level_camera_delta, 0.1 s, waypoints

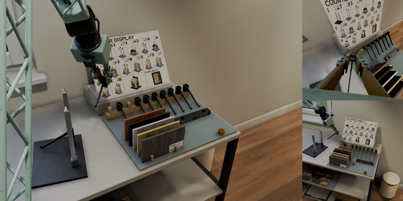R -186 543 1050, 9 85 51, 98 0 -18, 22. Base. Camera 809, 1 53 85, 100 -2 0

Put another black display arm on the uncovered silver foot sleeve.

R483481458499524500487 B500499500
